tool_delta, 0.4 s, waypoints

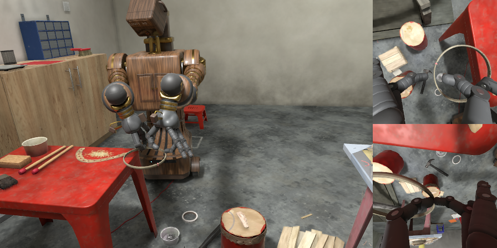R -184 428 937, 34 94 5, 0 -5 100, 0, tips 0 -11 129, 23 89 140, 0 5 131, -23 78 144. L -108 394 819, -21 94 -28, -87 -5 48, 24, tips 0 22 129, 23 -103 129, 0 -20 131, -23 -103 129. Camera 980, -2 34 94, 100 5 0

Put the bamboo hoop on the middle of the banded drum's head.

R502501498500500500500t500514490i500500500m500480485r500500500 L501503499500500500499t500501500i500499500m500500500r500501500
